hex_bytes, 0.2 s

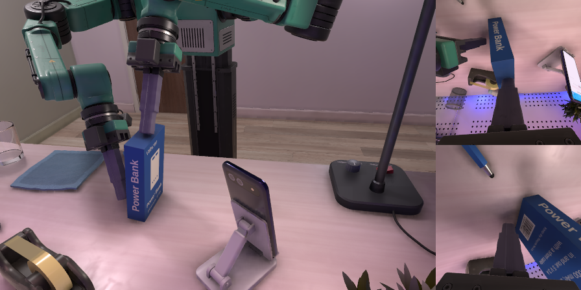R -199 345 445, 25 84 -48, 91 -37 -17, 0. L -125 199 432, -13 85 -51, 98 4 -19, 0. Camera 373, -2 48 88, 100 4 0

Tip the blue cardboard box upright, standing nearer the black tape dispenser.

7687206B87FD807803FFF8017338067BC82982EFFF
